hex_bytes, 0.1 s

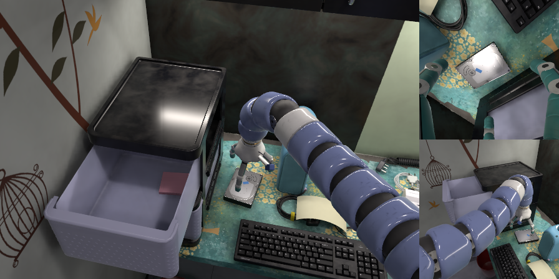R 128 903 812, 0 99 11, -100 1 -9, 133, tips 0 -75 147, 64 37 147, -65 37 147. Camera 1060, 1 69 73, 100 -1 0

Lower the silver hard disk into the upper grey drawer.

80A7FE87F8008008000F0800800800800800800800800800
